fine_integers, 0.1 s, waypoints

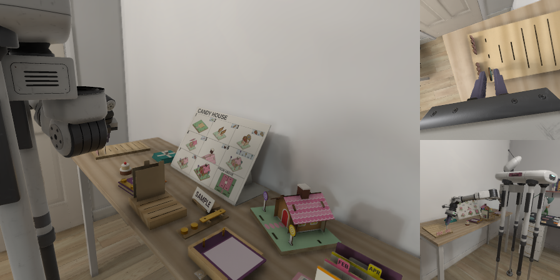R 382 655 911, -4 40 -91, 99 11 0, 17. Base. Camera 206 -673 1301, 50 82 -29, 86 -51 4
38240,65505,91063,-18736,-20876,-4005,1749,0,0,0

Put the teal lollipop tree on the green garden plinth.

38217,65764,90566,-18739,-20853,-4024,1749,-4,-52,-5
